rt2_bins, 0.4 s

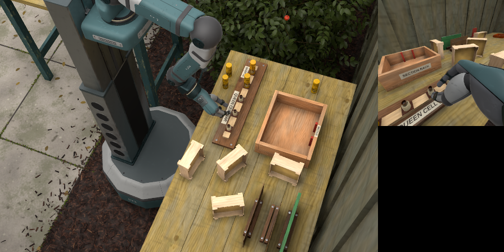R 446 -21 69, 55 44 -71, 62 -78 0, 8, tips 16 30 124, 16 63 125, 7 43 70. Camera 800 -906 1662, -25 42 -87, 92 39 -8

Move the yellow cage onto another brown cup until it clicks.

0 130 132 132 129 126 130 198 128 119 128 128 137 128 128 128 130
